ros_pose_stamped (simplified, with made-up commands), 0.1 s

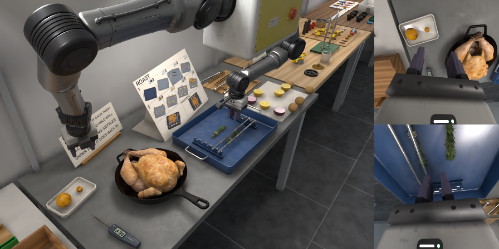R 110 -124 89, 0 0 -100, 100 3 0, 20. L 266 533 230, 30 -6 -95, -22 -98 0, 50. Base. Camera -490 858 875, 54 -60 -60, -74 -67 0
right_pose: {position: {x: 0.1099, y: -0.1240, z: 0.0894}, orientation: {x: -0.698, y: -0.716, z: 0.002, w: 0.001}}
right_gripper: {position: 0.0201}
left_pose: {position: {x: 0.2662, y: 0.5328, z: 0.2295}, orientation: {x: 0.981, y: -0.109, z: 0.157, w: 0.015}}
left_gripper: {position: 0.0499}
base: {forward: 0.0000, left: 0.0000, turn_left: 0.000}

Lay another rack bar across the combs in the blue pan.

right_pose: {position: {x: 0.1371, y: -0.1735, z: 0.0904}, orientation: {x: -0.694, y: -0.720, z: 0.002, w: 0.001}}
left_pose: {position: {x: 0.2660, y: 0.5332, z: 0.2297}, orientation: {x: 0.982, y: -0.109, z: 0.156, w: 0.014}}
base: {forward: 0.0000, left: 0.0001, turn_left: 0.000}
